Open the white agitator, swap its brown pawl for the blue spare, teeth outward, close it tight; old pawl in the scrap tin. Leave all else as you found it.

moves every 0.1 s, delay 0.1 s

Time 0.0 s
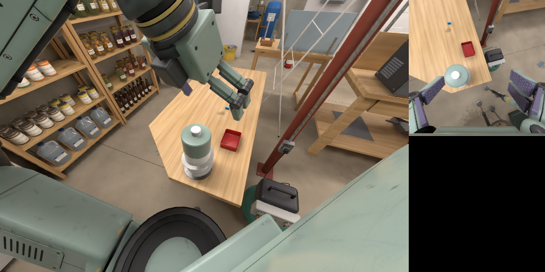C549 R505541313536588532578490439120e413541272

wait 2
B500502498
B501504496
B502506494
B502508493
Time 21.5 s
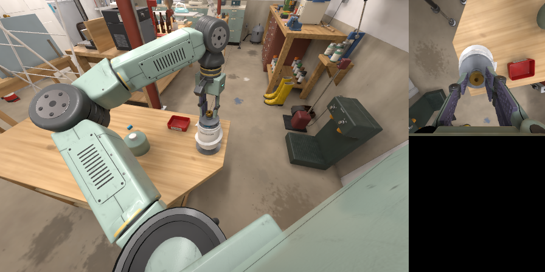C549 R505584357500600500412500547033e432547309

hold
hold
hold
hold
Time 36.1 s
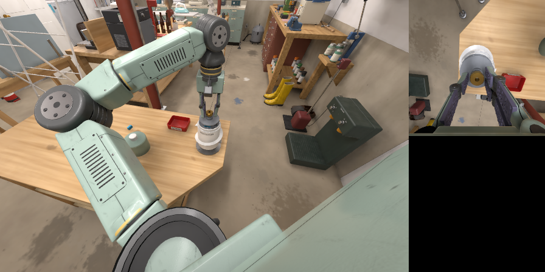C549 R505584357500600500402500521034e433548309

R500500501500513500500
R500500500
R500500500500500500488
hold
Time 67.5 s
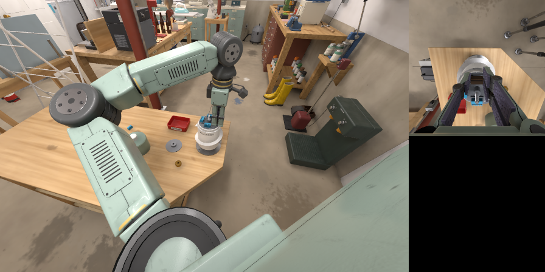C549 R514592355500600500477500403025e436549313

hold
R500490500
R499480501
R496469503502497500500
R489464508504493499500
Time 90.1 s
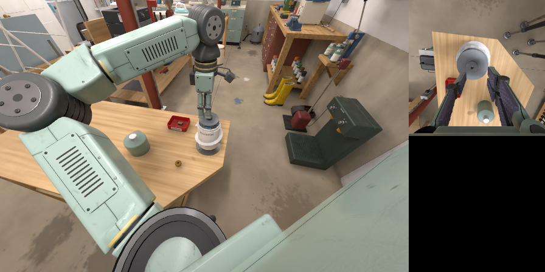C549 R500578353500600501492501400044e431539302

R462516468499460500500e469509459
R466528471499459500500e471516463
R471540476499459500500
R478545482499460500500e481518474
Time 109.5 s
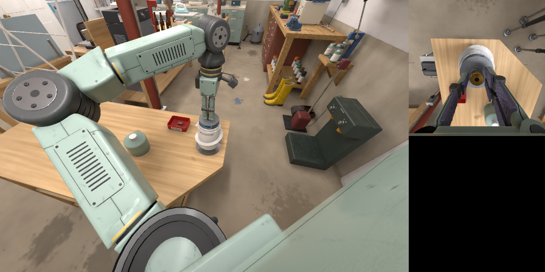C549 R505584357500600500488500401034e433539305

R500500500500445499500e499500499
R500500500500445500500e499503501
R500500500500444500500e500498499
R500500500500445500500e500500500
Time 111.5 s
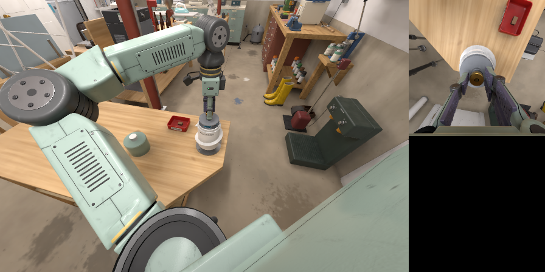C549 R505584357500600500499500600030e433538304

hold
hold
hold
hold
R500500501500510500500
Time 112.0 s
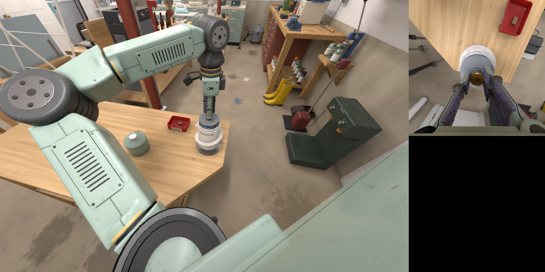C549 R505584357500600500499500600026e433538304

R500500501500526500500
R500500500500540500500
R500500500500550500500
R500500500500554500500
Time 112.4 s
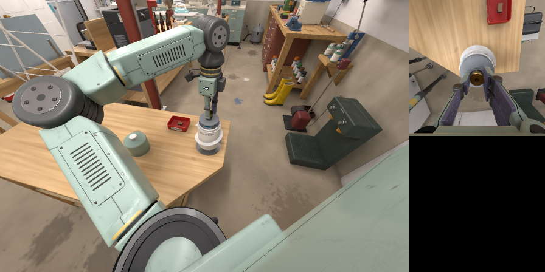C549 R505584357500600500543500590026e433542306

R500500500500554500500e499515507
R500500500500555500500e500508504
R500500500500555500500e500501500
R500500500500555500500e499501500
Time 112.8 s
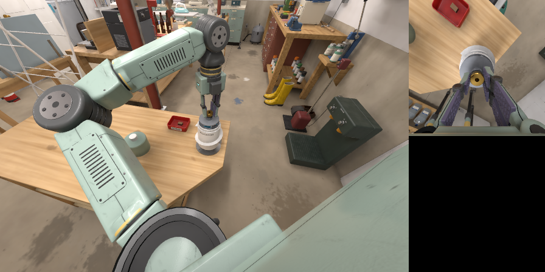C549 R505584357500600500596500529026e433548309

R500500500500555500500e499500499
R500500500500556500500e498501499
R500500499500555500500e499500499
R500500499500556500500e498501499
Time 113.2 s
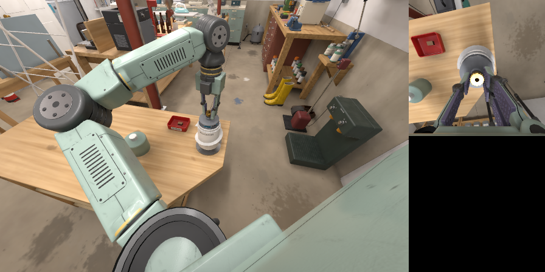C549 R505584357500600500586500449026e433548310

R499500499500555500500e499500499
R499500500500555500500e499502500
R499500500500555500500e499500499
R499500500500555500500e499500499
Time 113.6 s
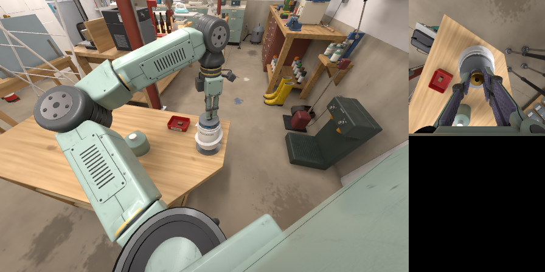C549 R505584357500600500520500402026e432548310

R499500500500555500500e499499499
R499500500500555500500e500500500
R499501500501556500500e499500499
R499501500501554500500e500501500
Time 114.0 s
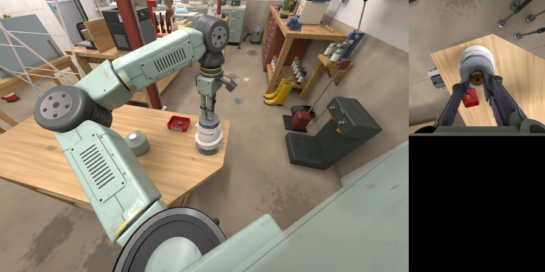C549 R505584357501600500441500419026e432548310

R499500500501555500500e499500499
R499500500500555500500e500500500
R499500500500554500500e500498499
R499501501501550500500e500499499
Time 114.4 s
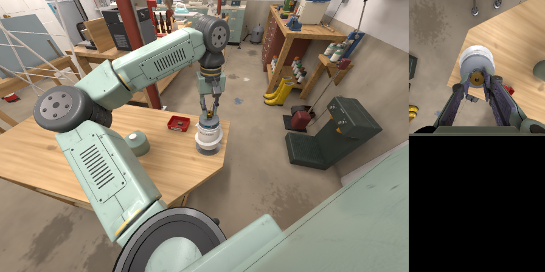C549 R505584357501600500401500490026e432548310

R499501501501543500500
R499500501500530500500
R499500501500514500500
hold
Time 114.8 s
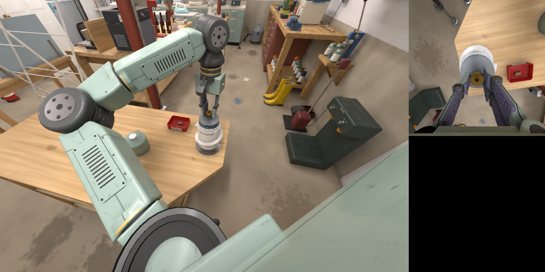C549 R505584357500600499410501543026e432550310

hold
R500500500500500500500
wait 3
R500500500500500500510
R500500500500500500508
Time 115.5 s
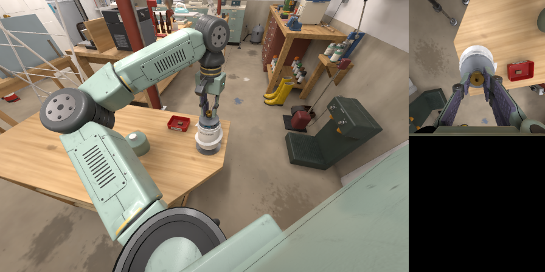C549 R505584357500600500410501544026e433550311

hold
R500500500
R500500500500498500500
R500500500500484500500
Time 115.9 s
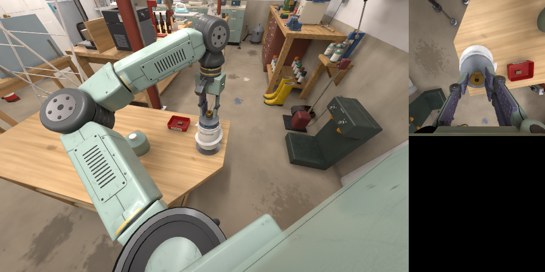C549 R505584357500600500410501544034e433550311

R500500501500469500500
R500500501500456500500
R499500500500449500500
R500500500500445500500
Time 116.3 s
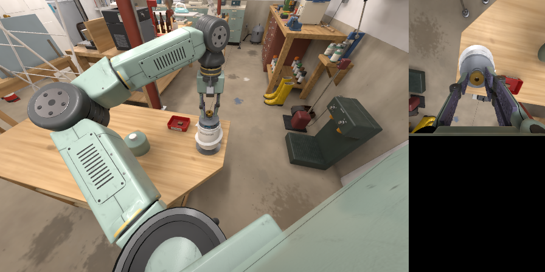C549 R505584357500600500400500494034e433546309

R500500500500445500500e501484491
R500500500500446500500e501491495
R499500500500445500500e500497498
R500500500500444500500e500498499
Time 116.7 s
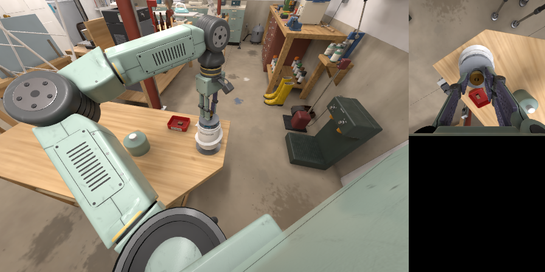C549 R505584357500600500437500423034e433539305

R500500500500444500500e499502501
R500500500500445500500e500501500
R500500500500445499500e499502500
R500500500500446500500e500497498
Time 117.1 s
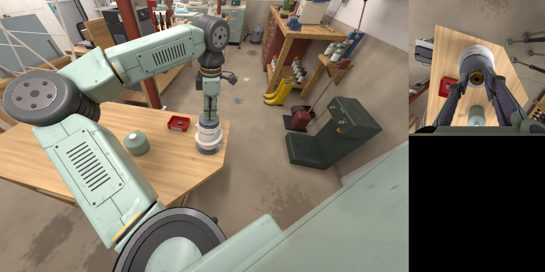C549 R505584357500600500515500401034e433539305

R500500500500445500500e500499500
R501500500500445500500e500502501
R500500500500445500500e500500500
R500500500500444500500e499503501
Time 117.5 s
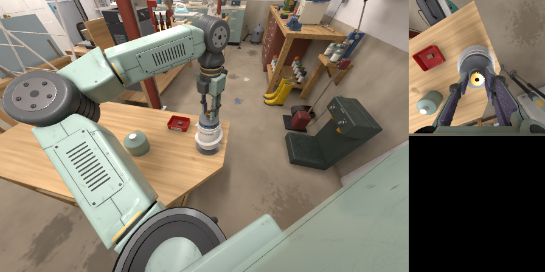C549 R505584357500600500584500445034e433539305

R500500500500446500500e499501500
R500500500500446500500e500502501
R500500500500445500500e500497498
R500500500500444499500e500499499
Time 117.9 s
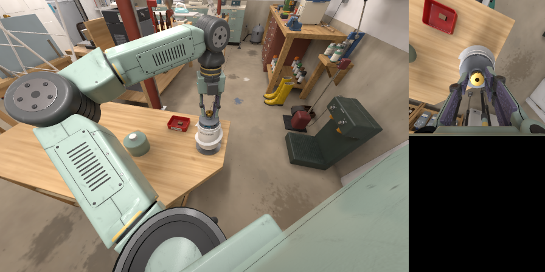C549 R505584357500600500597500524034e433540305

R500500500499445500500e500501501
R500500500499445500500e501500501
R500500500500446500500e499503501
R500500500500450500500e499501500
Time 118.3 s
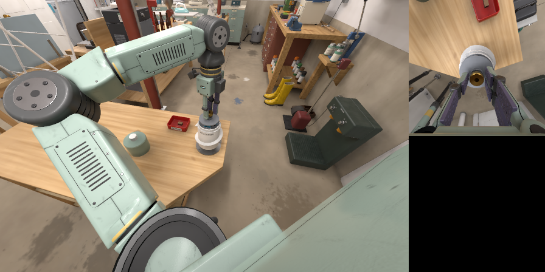C549 R505584357500600500547500588034e433539305

R500500500500459500500
R500500500500476500500
hold
R500500500500499500500
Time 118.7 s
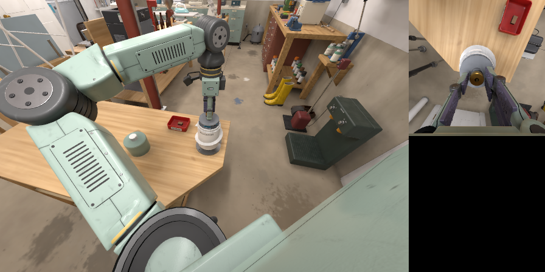C549 R505584357500600500500500600034e433537304

R500500500500500500488
hold
hold
hold
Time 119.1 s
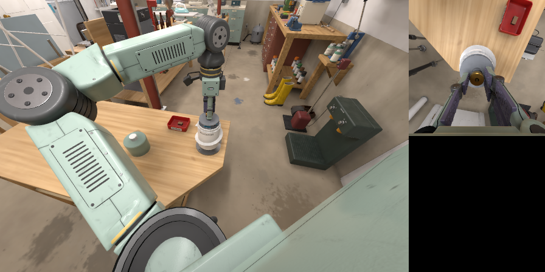C549 R505584357500600500500500600028e433537304

hold
hold
R500500501500502500500
R500500501500514500500
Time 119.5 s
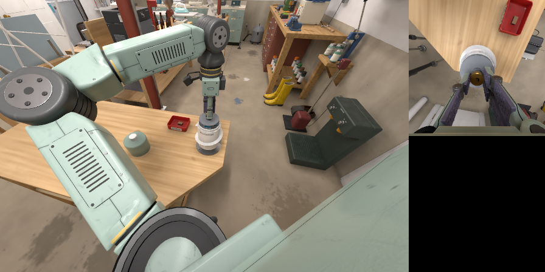C549 R505584357500600500500500600026e433537304

R500500501500530500500
R500500501500543500500e498519510
R500500500500552500500
R500500500500555500500
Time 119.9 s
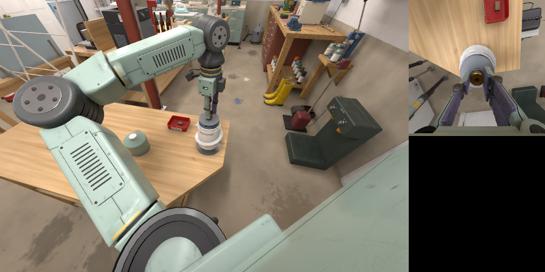C549 R505584357500600500547500588026e433542306

R500500500500556500500e499515507
R500500500500556500500e499508503
R500500500500555500500e499502500
R500500500500556500500e499501500
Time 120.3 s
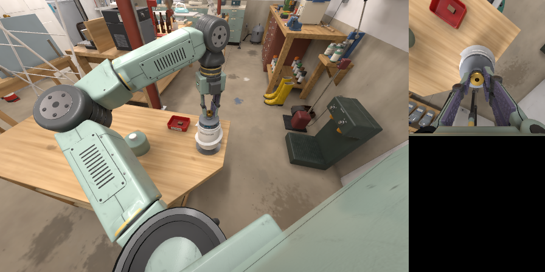C549 R505584357500600500597500524026e433548310

R500500500500555500500e499500499
R500500500500555499500e499500499
R500500500500555499500e499496497
R500500500500555500500e499501500
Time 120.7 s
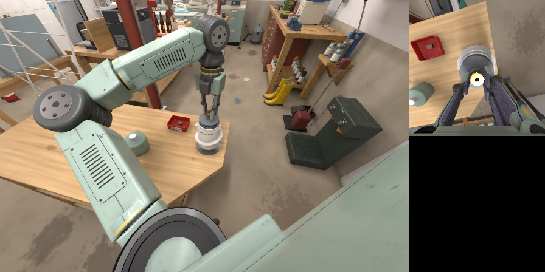C549 R505584357500600500583500444026e433548310

R500500500500556500500e499499499
R500500500500555500500e499502500
R499501500501555500500e500499499
R499501500501556500500e499502500
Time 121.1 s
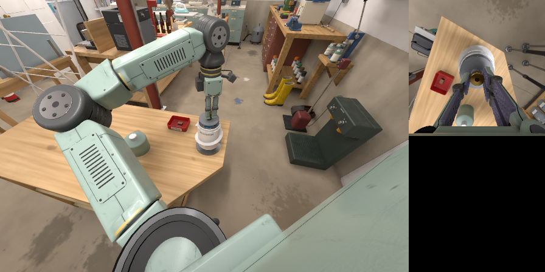C549 R505584357500600500515500401026e433548310

R499501500500556500500e499499499
R499501500500554500500e500502501
R499501500500555500500e500499499
R499501500501556500500e500501500
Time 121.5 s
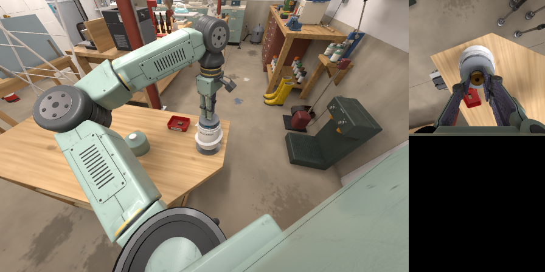C549 R505584357501600500436500423026e432548310

R499501500501555500500e499499499
R499501500500555500500e500502501
R499501500500554500500e500499499
R499501500500549500500e500501500
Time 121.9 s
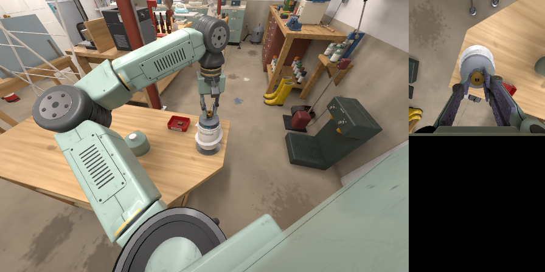C549 R505584357500600500400500495026e432548309

R499501500501541500500
R499501501501525500500
hold
R499500501500501500500
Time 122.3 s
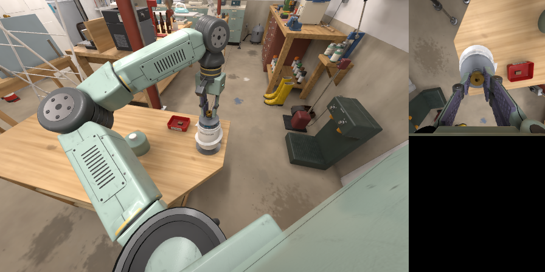C549 R505584357501600500410500543026e432550310

hold
R500500500
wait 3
R500500500500500500510
R500500500500500500508
hold
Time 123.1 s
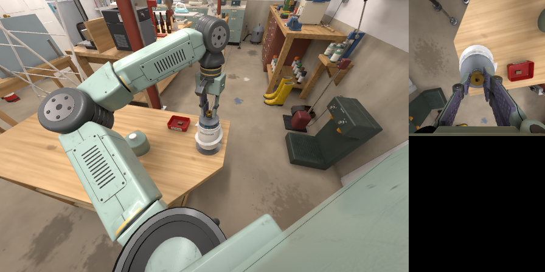C549 R505584357501600500410500544027e432550310

hold
R500500500
R500500500500488500500
R499500501500472500500
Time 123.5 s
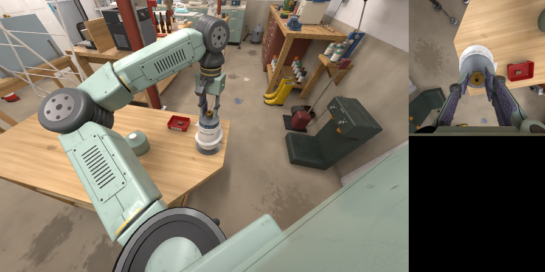C549 R505584357501600500410500544034e432550310

R499500500500459500500
R500500500500450500500
R500500500500446500500
R500500500499445500500
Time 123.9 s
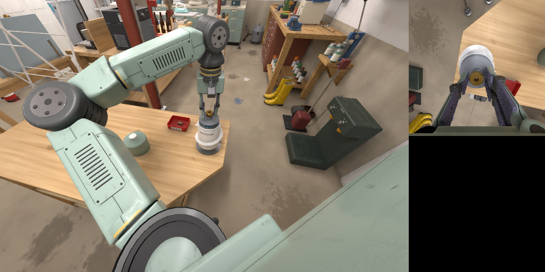C549 R505584357500600500401500488034e432544307

R500500500499446499500e501491495
R500500500500446500500e499502500
R500500500500445500500e500500500
R500500500500445500500e499503501
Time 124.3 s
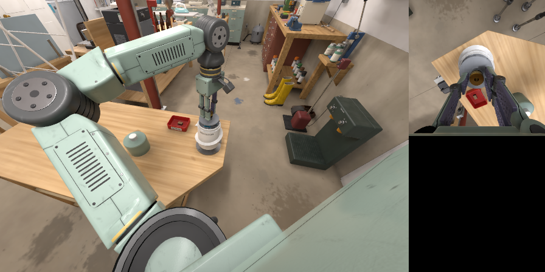C549 R505584357500600500442500418034e433540305

R500500500500445500500e500498499
R500500500500445500500e500500500
R500500500500444500500e500500500
R500500500500445500500e500501501
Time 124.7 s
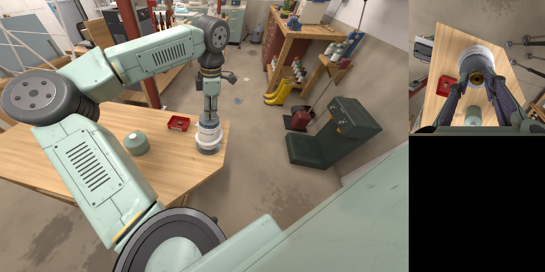C549 R505584357500600500521500402034e433539305

R500500500500445500500e500502501
R500500500500445500500e501499500
R500500500500444500500e500500500
R500500500500444500500e500498499
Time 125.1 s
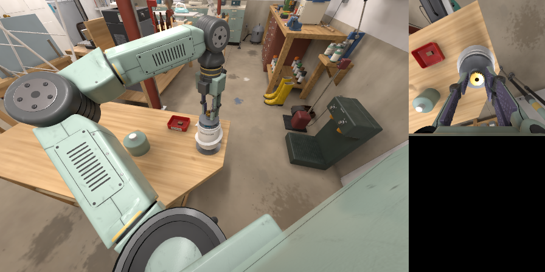C549 R505584357500600500586500449034e433539305

R500500500500445500500e500501501
R500500500500445500500e500500500
R500500500500445499500e500501500
R500500500500445500500e500498499
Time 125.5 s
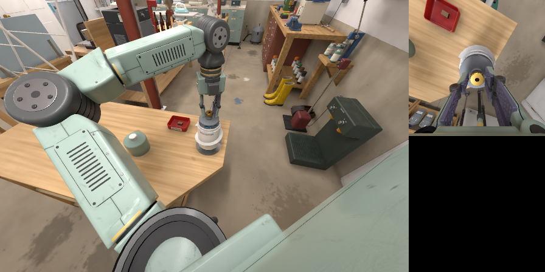C549 R505584357500600500595500531034e433540305

R500500500500446500500e501499500
R501500500500446500500e500502501
R500500500499450500500e500501501
R500500500499457500500
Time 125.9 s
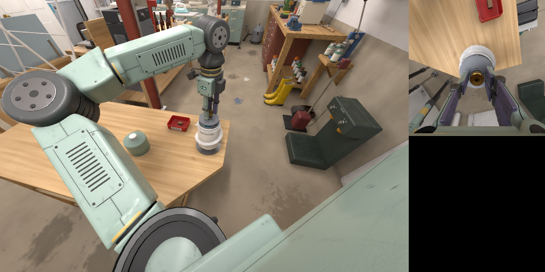C549 R505584357500600500542500591034e433539305

R500500500500471500500
hold
R500500500500498500500
R500500500500500500466
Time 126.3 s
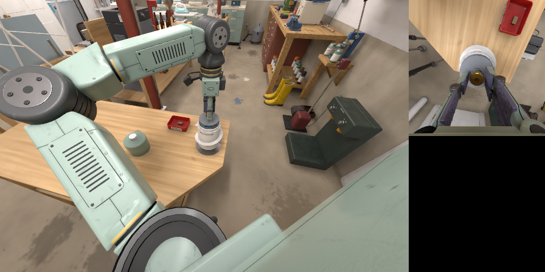C549 R505584357500600500500500600034e434537304

R500500500
hold
hold
hold
